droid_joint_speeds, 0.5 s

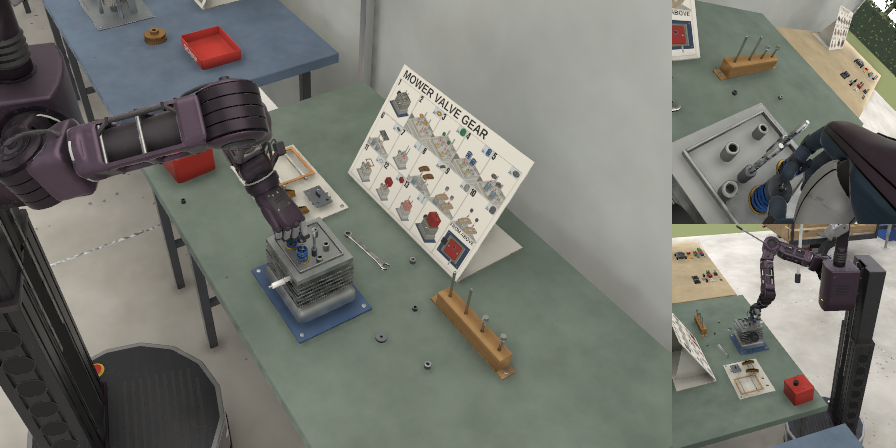R joints 112 15 -141 116 72 -71 163, 450 -119 159, 3 7 -100, 51 -86 -5, 9, tips 15 24 90, 15 53 91, 5 38 53, -8 36 47, -19 35 43. Torso joints 734. Base. Camera 289 -1008 1080, 19 69 -70, 96 -26 1

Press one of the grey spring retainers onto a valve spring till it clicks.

[0.07, 0.01, 0.02, 0.05, 0.05, -0.02, -0.01, 1.00, -0.003, -0.008, 0.006, -0.001, 0.006, 0.005, 0.000, 0.000, -0.002, 0.000, 0.000, 0.000, 0.000, 0.000, 0.000, 0.002, 0.000, 0.000, 0.000]
